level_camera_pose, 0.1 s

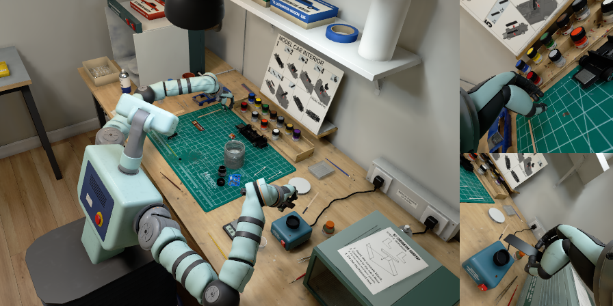R 216 901 788, 30 95 8, 71 -28 65, 8, tips 15 24 91, 15 53 92, 5 37 56. L 22 1043 1526, 5 100 0, -79 4 -62, 13, tips 12 -27 104, 19 -52 106, 6 -52 105. Base. Camera 1889, 2 66 75, 100 -3 0
R554725447530595508571472565008t500500500i500500500m500500500 L506761632505600500421504438013t500500500i500500500m500500500 B500500500

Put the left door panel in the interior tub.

R554725447530595508571472565004t500502499i500497499 Li499500500 B516513488
